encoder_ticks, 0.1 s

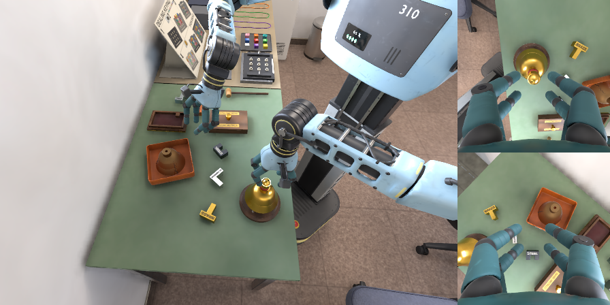R joints 51 60 -68 121 44 -73 148, 492 -215 220, 47 3 -88, 6 -100 0, 35, tips 19 -26 131, 19 25 131, -19 25 131, -19 -25 131. L joints 75 28 -92 105 71 -83 -138, 420 43 199, 6 -2 -100, 80 -60 5, 41, tips 18 29 131, 19 -28 131, -19 -29 131, -19 28 131. Torso joints 834. Base. Camera 690 212 749, -34 -45 -83, -81 59 1
2632,2736,1275,3430,2553,1219,3733,35,19,-26,131,19,25,131,-19,25,131,-19,-25,131,2897,2363,1005,3243,2860,1099,472,41,18,29,131,19,-28,131,-19,-29,131,-19,28,131,834,0,0,2048

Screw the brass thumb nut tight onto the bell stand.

2632,2736,1275,3431,2553,1218,3734,35,19,-25,131,19,25,131,-19,25,131,-19,-25,131,2915,2521,1025,3423,2756,1135,584,41,18,29,131,19,-28,131,-19,-29,131,-19,28,131,834,0,0,2048
